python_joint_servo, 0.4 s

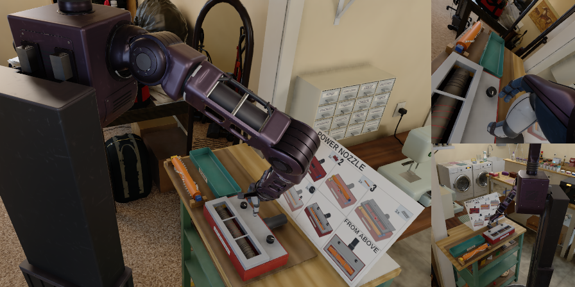R joints -10 70 -48 91 -6 0 62, 289 -352 103, 0 1 -100, 90 44 0, 46, tips 13 10 104, 20 69 106, 5 69 105, -9 33 55, -18 33 50. Torso joints 934. Base. Camera -481 -496 854, 78 29 -56, 37 -93 4
arm.servo_j([-0.171, 1.228, -0.838, 1.581, -0.112, 0.008, 1.078])
arm.gripper.move(0.046)
arm.move_thumb(0.013, 0.010, 0.104)
arm.move_index(0.020, 0.069, 0.106)
arm.move_middle(0.005, 0.069, 0.105)
arm.move_ring(-0.009, 0.033, 0.055)
arm.move_little(-0.018, 0.033, 0.050)
torso.move(0.934)
base.move(0.000, 0.000, 0.000)

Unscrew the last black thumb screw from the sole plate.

arm.servo_j([-0.406, 0.824, -0.349, 1.821, -0.125, -0.842, 1.342])
arm.move_ring(-0.009, 0.033, 0.056)
torso.move(0.933)
